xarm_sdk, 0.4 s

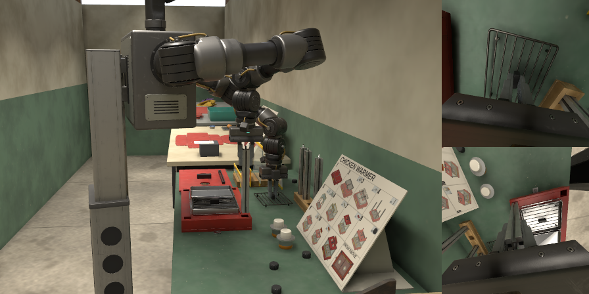R 340 -37 240, 0 0 -100, -98 21 0, 24. L 552 189 33, 0 0 -100, 99 -13 0, 11. Base. Camera -159 -1307 566, 30 93 -20, 95 -31 0
right.set_servo_cartesian([339.7, -37.2, 240.4, -179.8, 0.0, -102.3])
right.set_gripper_position(185)
left.set_servo_cartesian([552.2, 189.5, 32.8, -179.7, 0.0, 82.4])
left.set_gripper_position(87)
base.move(0.0, 0.0, 0.0)

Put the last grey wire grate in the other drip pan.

right.set_servo_cartesian([339.3, -37.7, 240.9, -179.8, 0.0, -102.3])
right.set_gripper_position(9)
left.set_servo_cartesian([525.0, 191.6, 99.6, -180.1, -0.2, 64.8])
left.set_gripper_position(2)
